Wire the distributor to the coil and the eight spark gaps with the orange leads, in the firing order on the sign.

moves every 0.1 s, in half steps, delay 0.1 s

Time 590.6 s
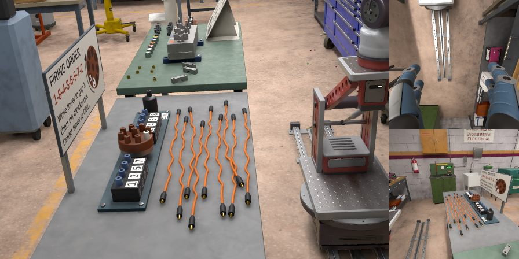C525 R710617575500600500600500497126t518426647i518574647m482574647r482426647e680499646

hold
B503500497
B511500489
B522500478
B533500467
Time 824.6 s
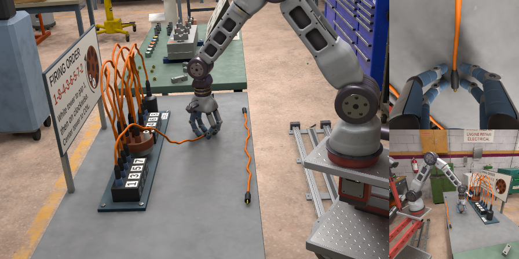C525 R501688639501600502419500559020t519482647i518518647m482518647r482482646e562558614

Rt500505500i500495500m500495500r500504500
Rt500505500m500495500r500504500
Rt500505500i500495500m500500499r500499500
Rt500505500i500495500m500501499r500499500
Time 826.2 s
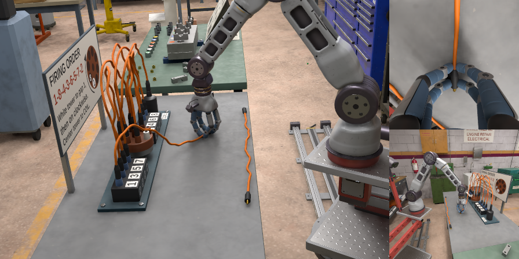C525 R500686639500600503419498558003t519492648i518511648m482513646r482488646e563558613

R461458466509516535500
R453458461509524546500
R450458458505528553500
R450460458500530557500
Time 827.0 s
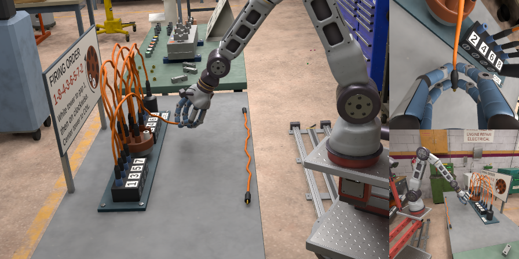C525 R481669623444582513456457579003t519492648i518511648m482513646r482488646e578548601

R452454451472512556500
R455452452470508554500
R457454453467506553500
R462456456463504554500
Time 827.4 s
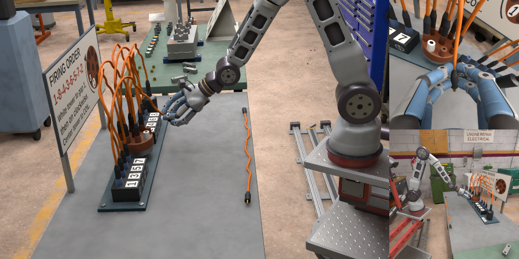C525 R470658613418556507481461590003t519492648i518511648m482513646r482488646e578548599

R467458456461500553500
R472464459458496550500
R475470462460494545500
R477478463466492539500
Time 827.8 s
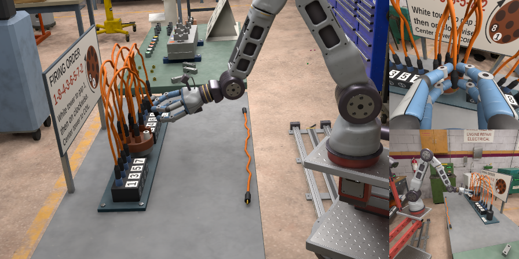C525 R463649604403524496492484598003t519492648i518511648m482513646r482488646e569552599

R475486470478492528500
R470498478489492516500
R475504487
R488504496499498503500
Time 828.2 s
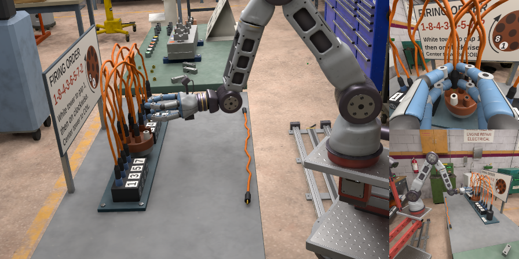C525 R458645597401502488488500599003t519492648i518511648m482513646r482488646e559558599

hold
hold
R500500500
hold
R497506499502500499500
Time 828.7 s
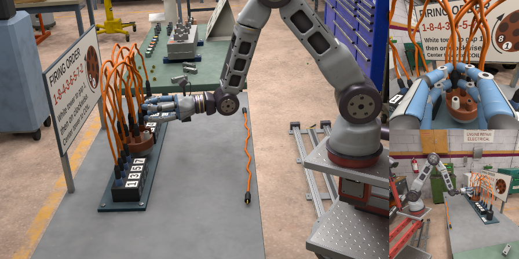C525 R456645596401501487487500599003t519492648i518511648m482513646r482488646e557559600

R494518500503500497500
R494528500503500497500
R494530500503500497500
R496528499
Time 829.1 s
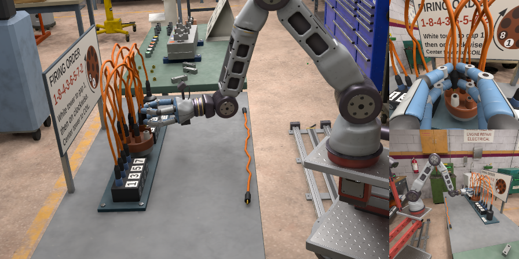C525 R455649596401503487487498599003t519492648i518511648m482513646r482488646e555561600

R498522501
R500520500
R500520500
R500524500
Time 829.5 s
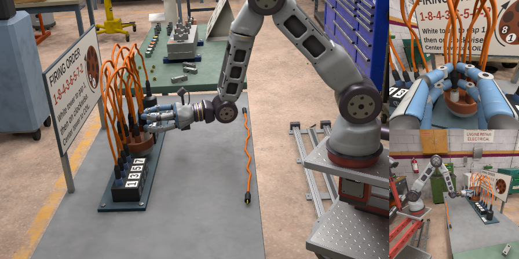C525 R455654596401503487487498599003t519492648i518511648m482513646r482488646e551564600

R502534499
R502532499
R502534499
R500528500
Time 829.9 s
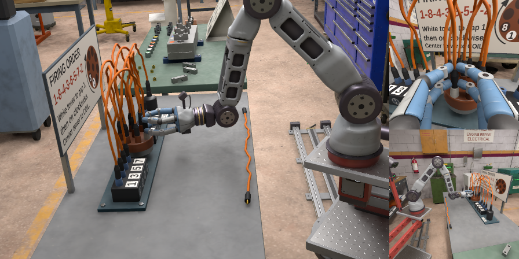C525 R455656596401502487487498599003t519492648i518511648m482513646r482488646e548566601

hold
hold
hold
R499520498
R497506499
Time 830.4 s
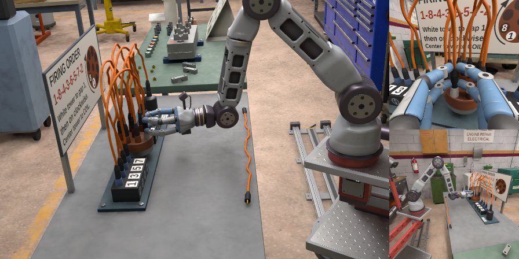C525 R455657596401501487487497599003t519492648i518511648m482513646r482488646e547567601

R497500499
R496498499
hold
R497498499
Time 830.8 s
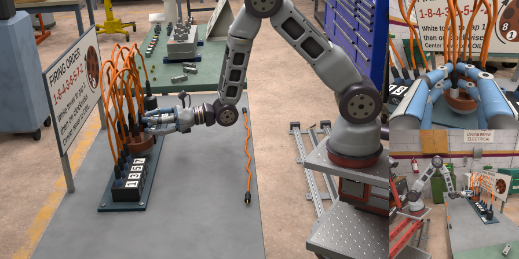C525 R455656596401503487487498599003t519492648i518511648m482513646r482488646e549566600

hold
hold
hold
R497498499
R497496499
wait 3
R497498499t500526484i500464477m500469482r500530482
R497500499t500512492i500480489m500483492r500516492
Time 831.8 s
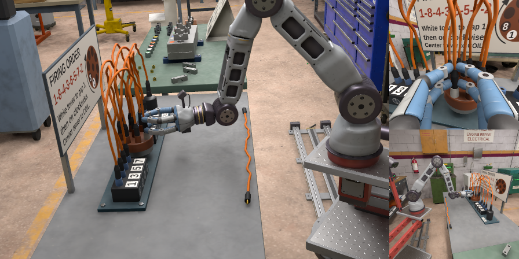C525 R455656596401504487487498599003t519492648i518511648m482513646r482488646e549565600

R500500500t500495497i500501497m500500499r500499499
R502500499t500489499i500509499m500507501r500492501
R514496504500502500500t500488500i500511500m500508501r500491501
R528494510501504497500i500510500m500508501r500492501
R545496523505506490500t500497500i500504500m500503500r500497500
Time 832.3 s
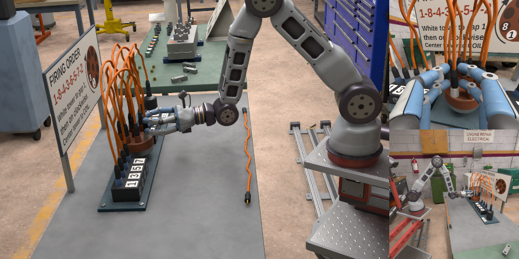C525 R456656597401504488488498599018t519482646i518516646m482518646r482483646e550565600

R554500537513508483500
R561504551529510472500t500501500m500499500r500501500
R561510562542510463500t500501500
R557510565551506456500
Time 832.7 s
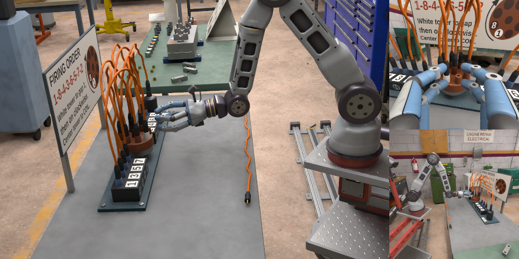C525 R466656604401516494492488599025t519479647i518521646m482521646r482479646e560557602

R553510565552502453500
R551506565549498452500
R552508569547496451500
R556508572544492449500
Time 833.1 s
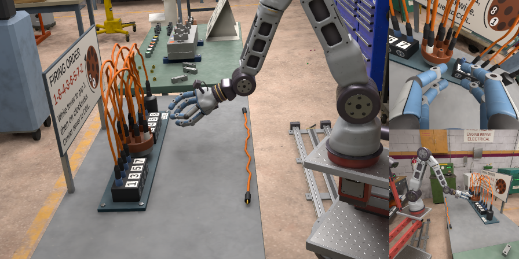C525 R478659618411545508486457589025t519480647i518521646m482521646r482480646e578548602

R556508572541490451500
R552506567534490455500
R545504559527490460500
R544504557523488463500
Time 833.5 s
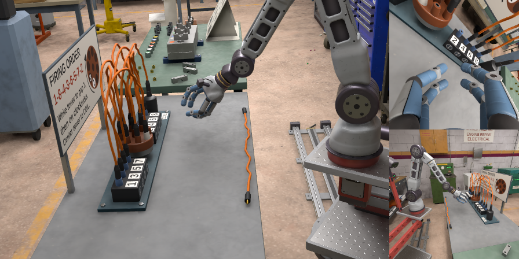C525 R490661633429568520463441572025t519480647i518521646m482520646r482480646e589544602

R551504565522482459500
R559504575520478453500
R562502580517474454500
R560504579513472456500
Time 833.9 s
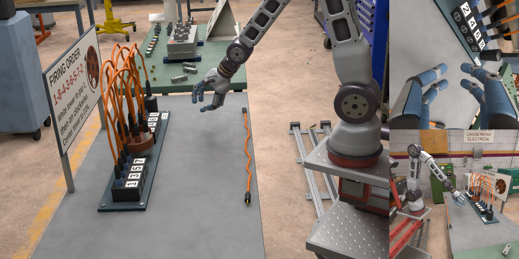C525 R501662646449582524438445556025t519480647i518521646m482520646r482480646e592543604

R561502575509468457500
R561504577506464456500
R564502578501458458500
R563506576497454459500
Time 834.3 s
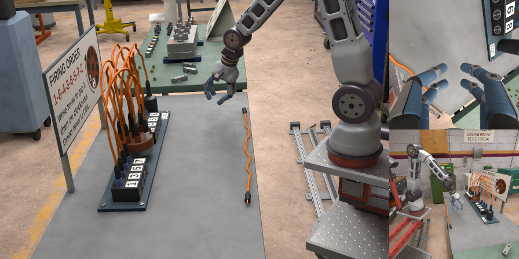C525 R514663662471593521413465536024t519480647i518520646m482520646r482480646e592544609

R565504575490452463500
R565508575487452466500
R561508568485458475500
R555512558486470484500
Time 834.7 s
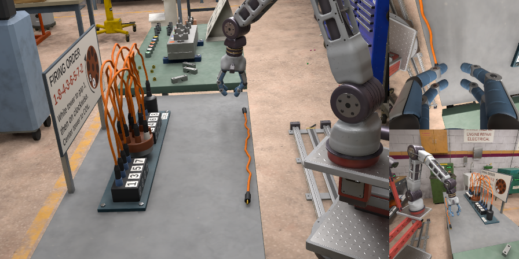C525 R528664678491599509401491505024t519480647i518520646m482520646r482480646e589547620

R542514543490486489500
R528518529494496494500
R513514515
R506506504499502498500
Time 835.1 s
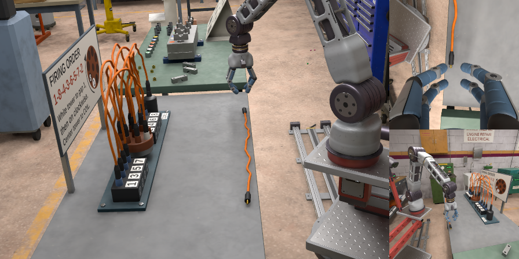C525 R537667687499600501400499491024t519480647i518520646m482520646r482480646e588550628

hold
R500500500
hold
R500514494500502500500
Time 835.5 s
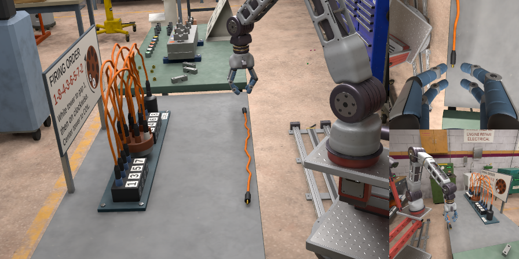C525 R538668688500600500400500492024t519480647i518520646m482520646r482480646e587551629

R502530487500506500500
R504550480502510499500
R504562475502512499500
R503564478502510499500
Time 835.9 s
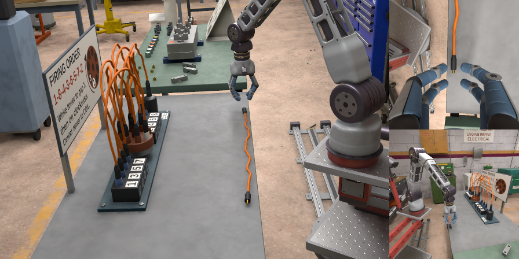C525 R538675685500600501400500497024t519480647i518520646m482520646r482480646e586552630

R502556487
R501542496500502500500
R500528500
R500518500
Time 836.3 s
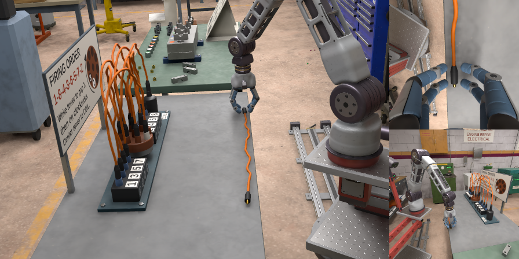C525 R539686683501600501400501501024t519480647i518520646m482520646r482480646e582555633

R500512500
R500506500
hold
hold
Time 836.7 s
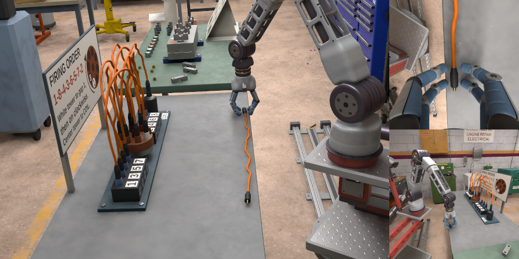C525 R539688683500600501400500501024t519480647i518520646m482520646r482480646e580556634

Rt500501500m500499500
Rt500504500i500496500m500496500r500504500
Rt500505500m500495500
Rt500505500i500496500m500495500r500505500
Rt500505500i500496500m500495500r500505500
Rt500505500i500496500m500495500r500505500
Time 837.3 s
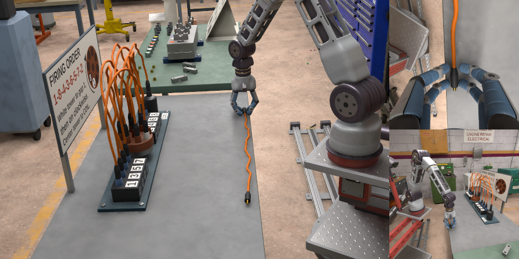C525 R539688683500600501400500501015t519485647i518517646m482516647r482484646e580556634

Rt500505500i500496500m500499500r500502500
Rt500505500i500496500r500499500
Rt500501500i500496500m500500499
Ri500499500m500498499r500502499
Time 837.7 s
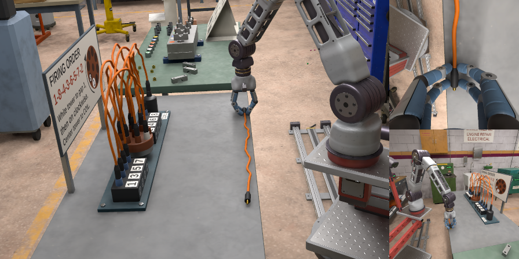C525 R539688683500600501400500501007t519490647i518513647m482515647r482484647e580556634

Rt500509496i500488495m500486495r500514495
Rt500519490i500476487m500474487r500527487
Rt500526485i500466478m500464478r500536478
R496490495501500502500
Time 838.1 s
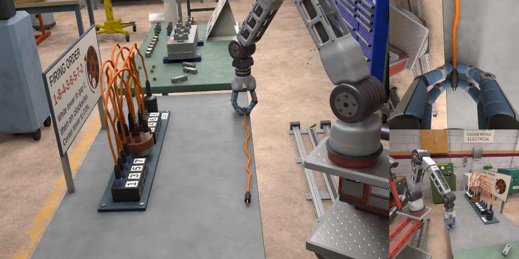C525 R539688683500600501400500501004t519491646i518511646m482514646r482487646e580556634

R491478490503498503500
R473472477499500509500i500466479m500465479r500534480
R455474465492504513500
R437476456480514521500
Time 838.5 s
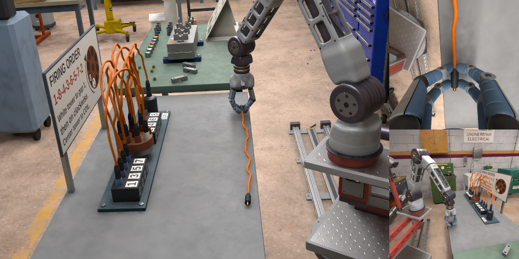C525 R535684679496600501400496501004t518492646i518511646m482513646r482488646e582554631

R425478453470522529500
R422480454463530533500
R422482456461532536500
R423480458459532537500
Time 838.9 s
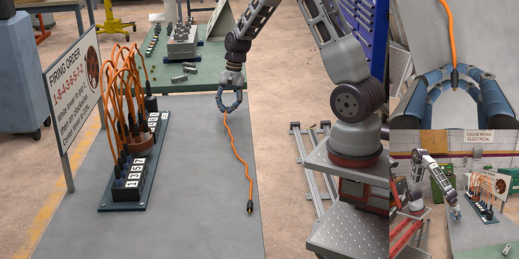C525 R519679669475595482404479520004t518492646i518511646m482513646r482488646e581554631

R421478459459532537500
R419476459459532537500
R419476459459532537500
R419474459461534534500
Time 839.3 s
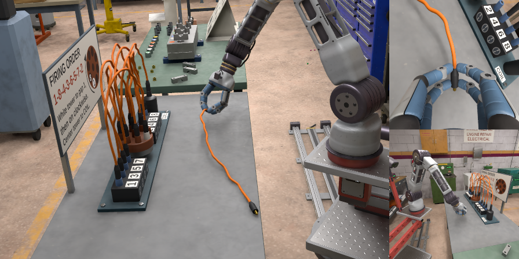C525 R502674659448578466419466548004t518492646i518511646m482513646r482488646e579556634

R418472457461534534500
R418472457460534532500
R418470457460534532500
R420470457462536532500
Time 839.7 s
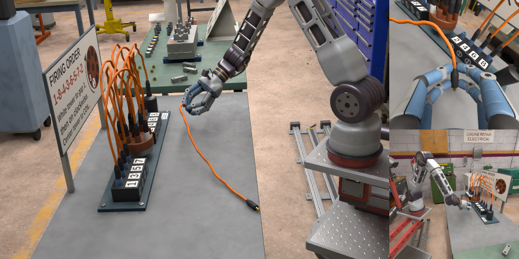C525 R484667650424554463441468574004t518492646i518511646m482513646r482488646e574559634

R422470456461538530500
R425470457461540530500
R429470456463540529500
R430472454465540528500
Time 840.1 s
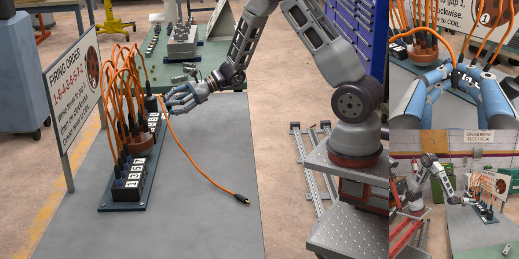C525 R468660641407527474469481593004t518492646i518511646m482513646r482488646e566562631

R427472451468540530500
R429480452475532525500
R433486457485522520500
R444496472492510513500
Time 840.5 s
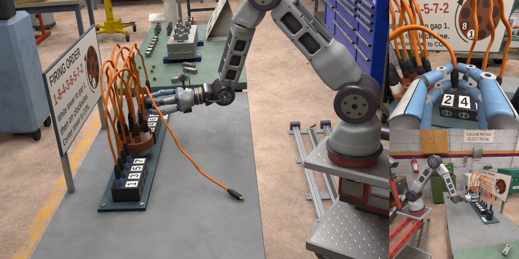C525 R453654632400506494494498600004t518492646i518511646m482513646r482488646e555565620

R456504483499502509500
R473504494
hold
hold
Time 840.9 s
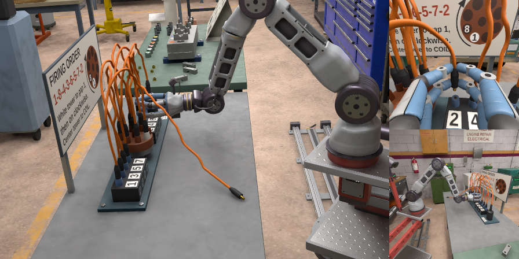C525 R445654628400500496496499600004t518492646i518511646m482513646r482488646e548570617

hold
hold
hold
hold
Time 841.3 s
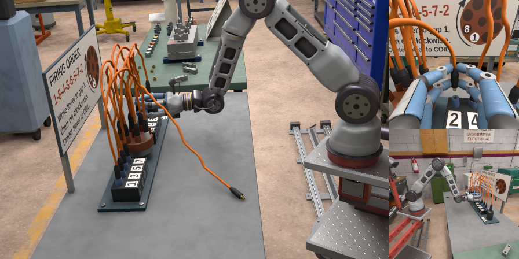C525 R445654629400500496496499600004t518492646i518511646m482513646r482488646e548570617

R496512501501500497500
R492524501503500497500
R492530501503500497500
R494526500
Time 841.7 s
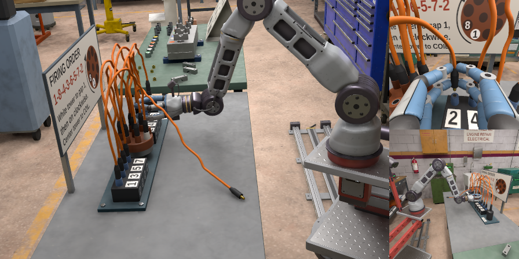C525 R444657629400502496496498600004t518492646i518511646m482513646r482488646e547571617

R497524499
R499520498
R500520500
R500522500
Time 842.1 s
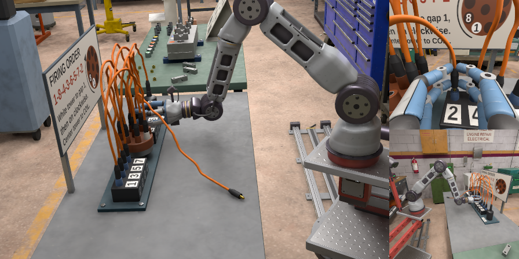C525 R444662629400502496496497600004t519492646i518511646m482513646r482488646e544575618

R502528499
R504532499
R504532501
R503532501
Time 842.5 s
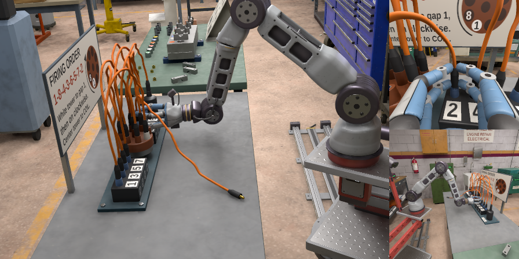C525 R444665629400501496496497600004t519492646i518511646m482513646r482488646e541577619

R502526499
R502526499500500494500
hold
R502524499
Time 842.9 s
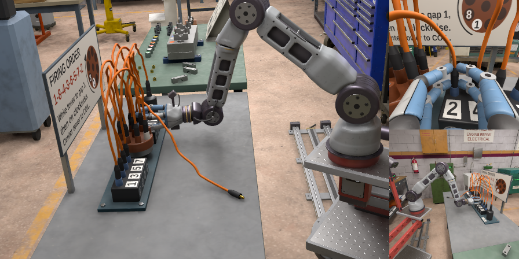C525 R444665629400500496496496600004t519492646i518511646m482513646r482488646e540578619

R502512499
R500502500
R500498500
R500496500
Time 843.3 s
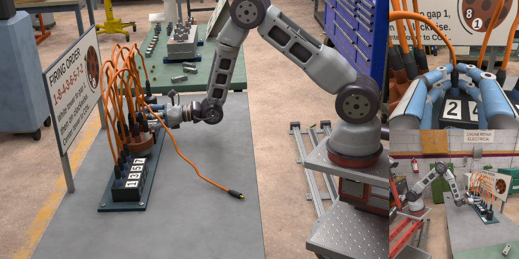C525 R444665629400502496496497600004t519492646i518511646m482513646r482488646e541577619

hold
hold
hold
hold
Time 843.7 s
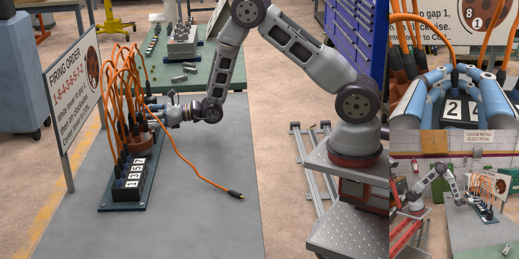C525 R444665629400503496496497600004t518492646i518511646m482513646r482488646e542577619

R500500500t500521488i500470482m500468482r500531482
Rt500509495i500484492m500482492r500517492
R502502499t500494499i500502499m500500499r500499499
R504500501t500489501i500509501m500506501r500492501
R518498498499500498500t500488501i500510501m500507500r500492501
R534496493498500494500m500507500r500493501
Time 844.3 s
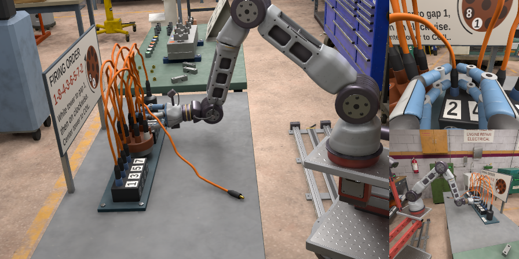C525 R444665629400502496496497600010t518487645i518513645m482515646r482485646e542577619

R552494485494498489500t500497500i500503500m500503500r500497500
R568492475489496485500
R582492462475490475500t500501500m500499500r500501500
R587492450463484464500
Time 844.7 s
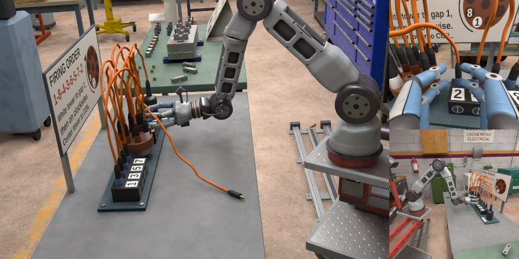C525 R454664626401509495495501600025t518479646i518520646m482521646r482479646e548570618

R582488448458480455500
R573488446458480451500
R567484446463484445500
R563484443470490442500
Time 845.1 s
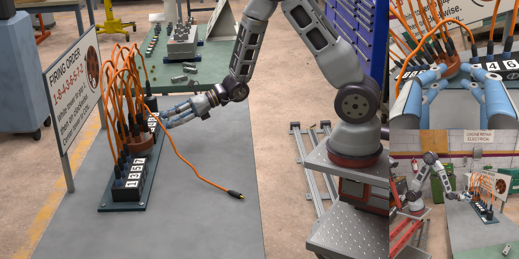C525 R471663615409533477487531594024t518480647i518520646m482520646r482480647e565556614

R560480440482496445500
R557480437489500449500
R554478434493504454500
R551478432494508458500
